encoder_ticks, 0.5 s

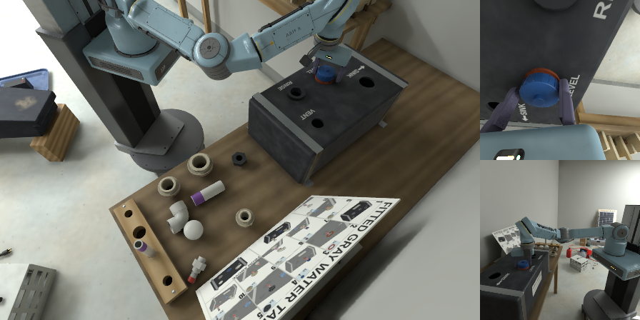R joints 22 98 117 67 128 -145 -165, 709 41 191, 0 0 -100, -99 14 0, 65. Torso joints 525. Camera 732 -649 729, -20 47 -86, 93 37 -1
2303,3164,3384,2807,3509,399,166,65,525

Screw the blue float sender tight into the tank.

2297,3166,3392,2794,3501,395,147,49,525
